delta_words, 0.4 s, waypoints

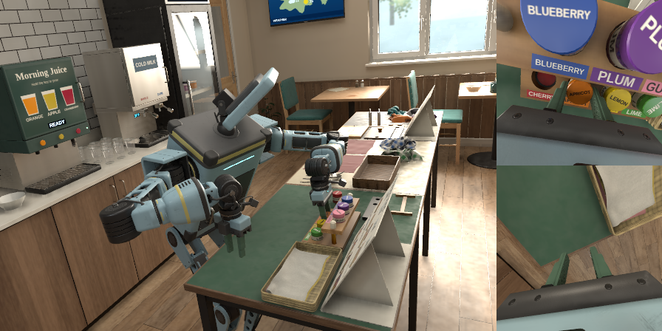R -113 636 1047, -1 100 0, 75 1 -66, 41. L 222 726 1375, 12 99 -6, -47 0 -88, 42. Base. Camera 769, -4 33 94, 99 12 0

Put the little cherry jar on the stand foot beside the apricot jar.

L up 11 open 14
